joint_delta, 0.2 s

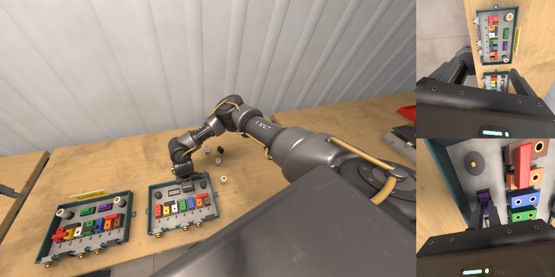R joints 74 11 -115 93 -62 -17 -83, 433 -94 38, 0 0 -100, -96 27 0, 13. L joints 132 52 -128 124 -74 19 -147, 430 370 373, 0 0 -100, 84 -54 0, 110. Torso joints 913. Base. Head -28 49. Camera 119 -37 756, 58 -31 -75, -48 -88 0

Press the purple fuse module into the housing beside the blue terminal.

R501500500503498499503487 L499500500501501499501500 B500500500
